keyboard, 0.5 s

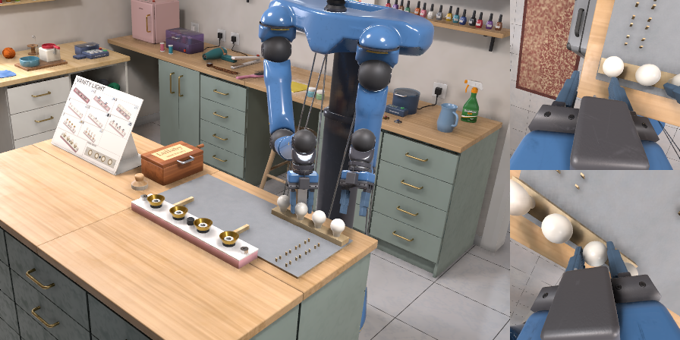R 189 936 1710, 2 98 -20, -100 0 -6, 43. L 340 892 1628, -12 86 -50, -77 24 60, 57. Base. Camera 999, 2 43 90, 100 -4 0

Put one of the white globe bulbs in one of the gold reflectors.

R> a4 r30 k1 x7
